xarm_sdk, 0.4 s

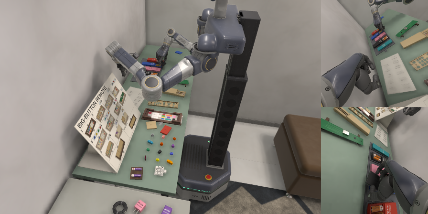R 391 -361 45, 8 -3 -100, 35 94 0, 24, tips 16 20 107, 17 73 107, 6 44 66, -10 41 60, -22 41 54. L 530 105 204, 0 0 -100, -6 100 0, 8, tips 17 -31 106, 18 -63 108, 6 -43 74, -10 -41 66, -22 -39 59. Base. Camera 136 1215 915, 12 -76 -63, -98 -18 3
right.set_servo_cartesian([391.3, -360.8, 45.2, 179.9, 5.0, 159.3])
right.set_gripper_position(212)
right.move_thumb(16.2, 19.6, 106.9)
right.move_index(16.5, 73.1, 107.3)
right.move_middle(6.5, 43.9, 66.4)
right.move_ring(-9.7, 40.9, 59.8)
right.move_little(-21.6, 40.7, 54.0)
left.set_servo_cartesian([530.5, 105.2, 204.2, 179.8, 0.0, -176.6])
left.set_gripper_position(67)
left.move_thumb(17.3, -30.7, 106.0)
left.move_index(17.7, -63.4, 107.6)
left.move_middle(6.5, -43.1, 73.7)
left.move_ring(-9.6, -40.7, 66.1)
left.move_little(-21.7, -38.7, 59.3)
base.move(0.0, 0.0, 0.0)

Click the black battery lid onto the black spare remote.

right.set_servo_cartesian([415.1, -270.8, 45.1, 179.5, 5.3, 174.1])
right.set_gripper_position(184)
right.move_thumb(15.6, 21.1, 105.9)
right.move_index(16.7, 70.7, 106.2)
right.move_middle(6.4, 43.9, 66.7)
right.move_ring(-9.8, 41.0, 60.1)
right.move_little(-21.3, 40.8, 53.9)
left.set_servo_cartesian([530.6, 105.2, 204.2, 179.8, 0.0, -176.6])
left.move_thumb(17.3, -30.6, 106.0)
left.move_index(17.6, -63.4, 106.9)
left.move_middle(6.5, -43.2, 73.0)
left.move_ring(-10.5, -40.7, 65.5)
left.move_little(-21.5, -38.7, 59.2)
base.move(0.1, 0.1, 0.0)
